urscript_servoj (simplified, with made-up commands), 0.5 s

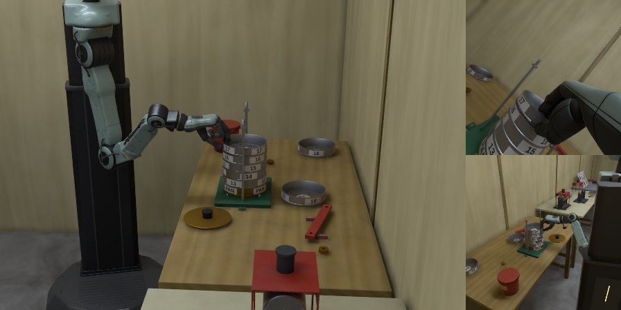R joints -37 5 130 46 -76 -34, 361 440 205, 8 58 -81, 6 81 58, 3, tips 20 42 148, 30 65 149, 9 63 149, -13 52 67. Torso joints 588. Base. Camera 2535 28 985, -92 19 -35, 20 98 0
servoj([-0.6468, 0.0922, 2.2733, 0.7973, -1.3220, -0.5866])
rq_move(248)
set_thumb([0.020, 0.042, 0.148])
set_index([0.030, 0.065, 0.149])
set_middle([0.009, 0.063, 0.149])
set_ring([-0.013, 0.052, 0.067])
set_torso([0.588])
set_base([0.000, 0.000, 0.0000])

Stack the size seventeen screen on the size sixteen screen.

servoj([-0.6411, 0.0730, 2.2715, 0.8146, -1.2958, -0.6101])
rq_move(254)
set_thumb([0.021, 0.058, 0.143])
set_index([0.029, 0.060, 0.148])
set_middle([0.007, 0.053, 0.144])
set_base([0.000, 0.000, -0.0001])
